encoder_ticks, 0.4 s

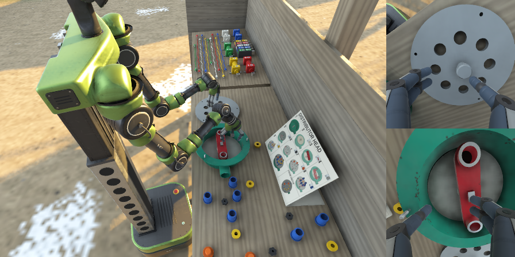R joints -30 14 92 -28 -81 -132, 546 -3 939, -3 2 -100, -94 33 4, 71, tips 0 -44 145, 12 44 146, -12 44 147. L joints 12 10 96 -19 -71 -151, 567 361 931, -1 0 -100, 75 66 -1, 70, tips 0 44 145, 12 -44 147, -12 -42 147. Torso joints 716. Base. Camera 182 -748 1888, 13 68 -72, 96 -26 -7
1703,2210,3099,1729,1130,547,71,0,-44,145,12,44,146,-12,44,147,2187,2163,3143,1831,1236,335,70,0,44,145,12,-44,147,-12,-42,147,716,0,0,2048

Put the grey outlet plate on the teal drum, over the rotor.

1886,2177,3140,1765,1180,454,72,0,-45,145,12,43,147,-12,44,147,2196,2220,3006,1791,1301,409,70,0,44,145,12,-44,147,-12,-44,146,716,0,0,2048
